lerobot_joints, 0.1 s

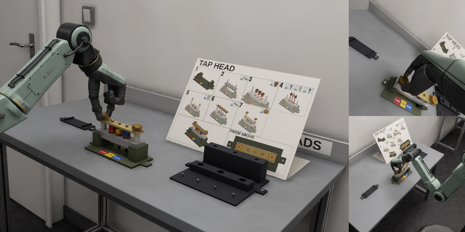R joints -4 8 122 2 -93 -1, 581 58 114, 0 1 -100, 99 10 0, 12, tips 15 33 149, 22 74 150, 9 54 84, -14 50 74. Torso joints 676. Camera -70 -858 453, 69 66 -29, 71 -71 6
{"j1.pos": -3.7, "j2.pos": 8.1, "j3.pos": 122.0, "j4.pos": 1.7, "j5.pos": -92.9, "j6.pos": -1.5, "grip.pos": 10, "thumb_x.pos": 15.5, "thumb_y.pos": 33.3, "thumb_z.pos": 149.2, "index_x.pos": 22.4, "index_y.pos": 73.9, "index_z.pos": 150.4, "middle_x.pos": 8.6, "middle_y.pos": 54.0, "middle_z.pos": 84.0, "ring_x.pos": -13.5, "ring_y.pos": 50.2, "ring_z.pos": 73.7, "t1.pos": 675.9}

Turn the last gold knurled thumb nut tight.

{"j1.pos": -3.8, "j2.pos": 8.1, "j3.pos": 122.0, "j4.pos": 1.6, "j5.pos": -93.0, "j6.pos": -1.4, "grip.pos": 11, "thumb_x.pos": 18.5, "thumb_y.pos": 31.3, "thumb_z.pos": 149.2, "index_x.pos": 20.4, "index_y.pos": 75.9, "index_z.pos": 150.4, "middle_x.pos": 8.6, "middle_y.pos": 54.0, "middle_z.pos": 83.2, "ring_x.pos": -13.5, "ring_y.pos": 50.2, "ring_z.pos": 73.8, "t1.pos": 676.0}
